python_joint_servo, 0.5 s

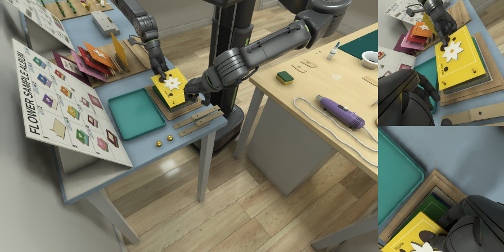R joints 71 23 -99 101 -114 40 8, 456 108 867, 22 94 -27, -10 -26 -96, 0, tips 13 35 104, 20 42 105, 5 43 105, -8 33 49, -18 34 45. L joints 74 70 -88 90 120 -60 -71, 485 322 902, 0 0 -100, -22 97 0, 17, tips 14 -19 91, 14 -60 92, 5 -37 62, -9 -33 56, -18 -33 50. Torso joints 725. Base. Camera 845 656 1368, -45 -46 -77, -72 69 1
right.servo_j([1.234, 0.406, -1.733, 1.769, -1.993, 0.705, 0.141])
right.gripper.move(0.000)
right.move_thumb(0.013, 0.035, 0.104)
right.move_index(0.020, 0.042, 0.105)
right.move_middle(0.005, 0.043, 0.105)
right.move_ring(-0.008, 0.033, 0.049)
right.move_little(-0.018, 0.034, 0.045)
left.servo_j([1.289, 1.225, -1.536, 1.567, 2.098, -1.041, -1.236])
left.gripper.move(0.017)
left.move_thumb(0.014, -0.019, 0.091)
left.move_index(0.014, -0.060, 0.092)
left.move_middle(0.005, -0.037, 0.062)
left.move_ring(-0.009, -0.033, 0.056)
left.move_little(-0.018, -0.033, 0.050)
torso.move(0.725)
base.move(0.000, 0.000, 0.000)

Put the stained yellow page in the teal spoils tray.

right.servo_j([1.249, 0.423, -1.713, 1.810, -2.001, 0.717, 0.171])
right.move_thumb(0.018, 0.067, 0.083)
right.move_index(0.015, 0.025, 0.095)
right.move_middle(0.004, 0.026, 0.094)
right.move_ring(-0.009, 0.034, 0.048)
right.move_little(-0.018, 0.034, 0.044)
left.servo_j([1.289, 1.226, -1.536, 1.569, 2.097, -1.040, -1.235])
left.gripper.move(0.018)
left.move_thumb(0.013, -0.018, 0.091)
left.move_index(0.014, -0.061, 0.092)
left.move_middle(0.006, -0.037, 0.062)
